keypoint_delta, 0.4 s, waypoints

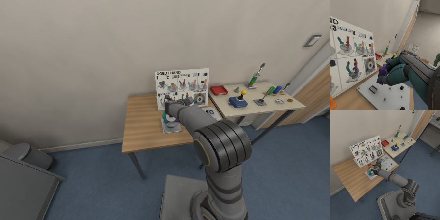R 140 475 522, 12 82 56, 87 -36 33, 10, tips 12 31 105, 18 54 107, 4 54 107. Base. Head 9 46. Camera 640, 0 72 70, 100 0 0

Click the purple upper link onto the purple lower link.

R427498455585483494568488468t501514495i499493498m500494498
